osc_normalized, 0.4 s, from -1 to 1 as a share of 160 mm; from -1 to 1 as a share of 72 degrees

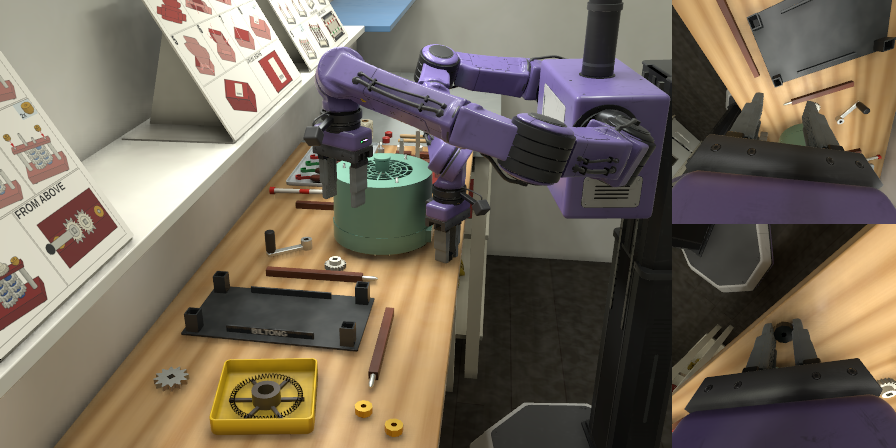R 345 104 16, 0 0 -100, 61 79 0, 26. L 545 307 232, 0 0 -100, 79 -61 0, 55. Base. Camera 467 1473 704, 7 -91 -41, -100 -6 -3

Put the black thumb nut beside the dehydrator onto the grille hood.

[0.026, 0.018, 0.401, 0.001, 0.000, 0.145, 1.00, 0.000, 0.000, 0.000, 0.000, 0.000, 0.000, -0.17, 0.000, 0.000, 0.000]
